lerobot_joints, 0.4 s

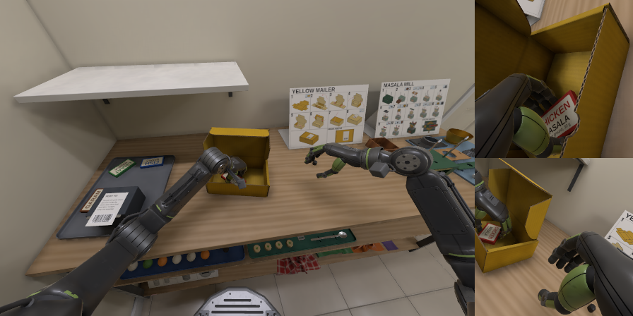R joints 18 53 0 112 83 -65 -6, 476 -263 151, 16 39 -91, 81 47 34, 42, tips 15 18 124, 22 75 125, 4 76 125, -12 75 122, -27 78 109. L joints 42 12 -44 95 26 -79 1, 535 9 23, 14 13 -98, -72 69 -1, 51, tips 14 -12 124, 21 -77 125, 4 -77 125, -13 -73 122, -27 -74 109. Torso joints 368. Base. Head 0 43. Camera 105 -2 542, 73 0 -68, 0 -100 0
{"right_j1.pos": 18.2, "right_j2.pos": 52.6, "right_j3.pos": -0.1, "right_j4.pos": 112.0, "right_j5.pos": 83.2, "right_j6.pos": -65.4, "right_j7.pos": -5.8, "right_grip.pos": 44, "right_thumb_x.pos": 15.2, "right_thumb_y.pos": 18.1, "right_thumb_z.pos": 124.2, "right_index_x.pos": 21.6, "right_index_y.pos": 75.2, "right_index_z.pos": 125.2, "right_middle_x.pos": 4.0, "right_middle_y.pos": 75.6, "right_middle_z.pos": 125.1, "right_ring_x.pos": -12.3, "right_ring_y.pos": 75.4, "right_ring_z.pos": 121.8, "right_little_x.pos": -27.4, "right_little_y.pos": 77.9, "right_little_z.pos": 109.3, "left_j1.pos": 42.0, "left_j2.pos": 11.7, "left_j3.pos": -44.3, "left_j4.pos": 95.0, "left_j5.pos": 26.3, "left_j6.pos": -78.9, "left_j7.pos": 1.4, "left_grip.pos": 53, "left_thumb_x.pos": 13.6, "left_thumb_y.pos": -11.7, "left_thumb_z.pos": 124.4, "left_index_x.pos": 20.7, "left_index_y.pos": -77.2, "left_index_z.pos": 125.0, "left_middle_x.pos": 4.3, "left_middle_y.pos": -77.5, "left_middle_z.pos": 125.5, "left_ring_x.pos": -12.5, "left_ring_y.pos": -73.2, "left_ring_z.pos": 121.5, "left_little_x.pos": -27.5, "left_little_y.pos": -74.0, "left_little_z.pos": 109.0, "t1.pos": 368.4, "forward.pos": 0.0, "left.pos": 0.0, "turn_left.pos": 0.0, "pan.pos": 0.1, "tilt.pos": 43.0}

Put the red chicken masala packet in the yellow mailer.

{"right_j1.pos": 18.2, "right_j2.pos": 52.6, "right_j3.pos": -0.1, "right_j4.pos": 112.0, "right_j5.pos": 83.2, "right_j6.pos": -65.4, "right_j7.pos": -5.8, "right_grip.pos": 44, "right_thumb_x.pos": 14.9, "right_thumb_y.pos": 18.6, "right_thumb_z.pos": 123.9, "right_index_x.pos": 21.5, "right_index_y.pos": 75.3, "right_index_z.pos": 125.2, "right_middle_x.pos": 4.0, "right_middle_y.pos": 75.8, "right_middle_z.pos": 125.1, "right_ring_x.pos": -12.3, "right_ring_y.pos": 75.5, "right_ring_z.pos": 121.8, "right_little_x.pos": -28.2, "right_little_y.pos": 77.8, "right_little_z.pos": 109.2, "left_j1.pos": 42.0, "left_j2.pos": 11.7, "left_j3.pos": -44.3, "left_j4.pos": 95.0, "left_j5.pos": 26.3, "left_j6.pos": -78.9, "left_j7.pos": 1.4, "left_grip.pos": 60, "left_thumb_x.pos": 13.5, "left_thumb_y.pos": -6.6, "left_thumb_z.pos": 124.5, "left_index_x.pos": 20.7, "left_index_y.pos": -81.7, "left_index_z.pos": 125.2, "left_middle_x.pos": 4.2, "left_middle_y.pos": -81.9, "left_middle_z.pos": 125.8, "left_ring_x.pos": -12.5, "left_ring_y.pos": -78.2, "left_ring_z.pos": 121.6, "left_little_x.pos": -27.5, "left_little_y.pos": -79.0, "left_little_z.pos": 109.0, "t1.pos": 368.4, "forward.pos": -0.1, "left.pos": -0.1, "turn_left.pos": 0.0, "pan.pos": 0.1, "tilt.pos": 43.0}
